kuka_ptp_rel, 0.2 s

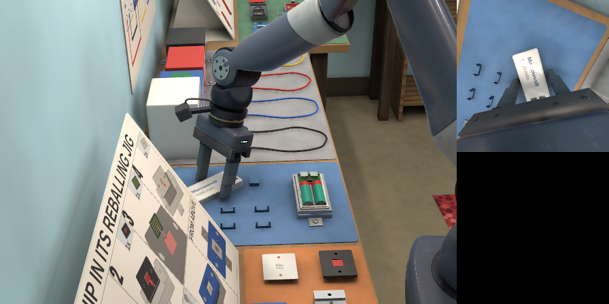R joints 29 40 86 20 51 -86, 512 -183 16, 20 19 -96, 70 -71 1, 62. Torso joints 399. Camera 349 830 695, 11 -85 -51, -99 -11 -4

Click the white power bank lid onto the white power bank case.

PTP_REL {A1 -0.03, A2 -0.03, A3 0.06, A4 -0.02, A5 0.02, A6 0.06}
GRIP(37.6)
